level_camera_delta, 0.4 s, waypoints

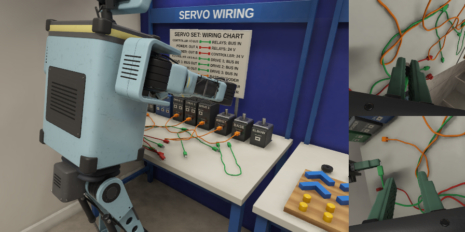R -90 350 1221, -13 71 69, 61 61 -51, 32. L -194 436 1402, 54 71 -46, 55 -71 -45, 7. Base. Camera 566, 1 34 94, 100 -2 0

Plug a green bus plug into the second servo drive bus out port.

R415524584511505509500 L500500500500500500493 B500500500
